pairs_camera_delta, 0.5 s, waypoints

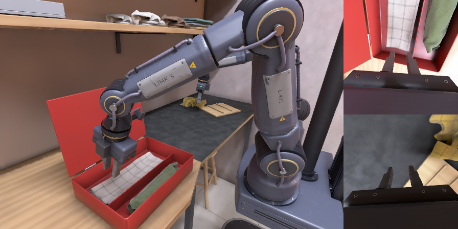R 175 -89 1215, -11 89 44, 36 -38 85, 37. L -166 149 534, -24 83 50, 79 46 -40, 27. Base. Camera 471, 2 -93 -38

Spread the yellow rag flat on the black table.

R: position x=+31 y=-24 z=+88 rotation rx=-2.3 ry=+11.9 rz=+5.9 grip=+3 | L: position x=+0 y=+0 z=+0 | base forward=+0 left=+0 turn_left=+0.0
